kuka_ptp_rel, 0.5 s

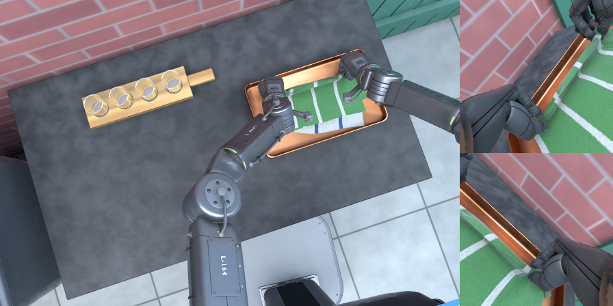R joints 73 33 -120 64 -132 22 -113, 625 -234 31, 0 1 -100, 99 11 0, 0, tips 11 32 103, 18 39 105, 4 47 103, -10 38 102, -23 40 92. L joints 70 1 -117 53 44 -38 78, 605 -30 32, 0 0 -100, -98 19 0, 0, tips 14 -26 104, 18 -39 104, 6 -39 105, -11 -38 102, -23 -40 92. Torso joints 830. Base. Camera 380 148 1125, 8 -2 -100, -22 -98 0

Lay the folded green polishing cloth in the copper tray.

R: PTP_REL {A1 0.00, A2 -0.06, A3 -0.03, A4 -0.10, A5 0.12, A6 -0.04, A7 -0.09}
R: SET_thumb({thumb_x -0.4, thumb_y -4.4, thumb_z 1.7})
R: SET_index({index_x 0.8, index_y 4.9, index_z 1.4})
R: SET_middle({middle_x 0.0, middle_y 2.3, middle_z 0.2})
R: SET_ring({ring_x -1.0, ring_y 4.1, ring_z 1.0})
R: SET_little({little_x -1.1, little_y 3.2, little_z 1.0})
L: PTP_REL {A1 -0.18, A2 -0.25, A3 0.03, A4 -0.56, A5 0.18, A6 0.19, A7 -0.29}
L: GRIP(0.0)
L: SET_thumb({thumb_x -0.5, thumb_y 5.3, thumb_z 2.1})
L: SET_index({index_x 0.8, index_y -4.8, index_z 2.9})
L: SET_middle({middle_x -0.1, middle_y -3.8, middle_z 1.8})
L: SET_ring({ring_x 0.0, ring_y -3.8, ring_z 1.2})
L: SET_little({little_x -2.1, little_y -3.3, little_z 1.0})
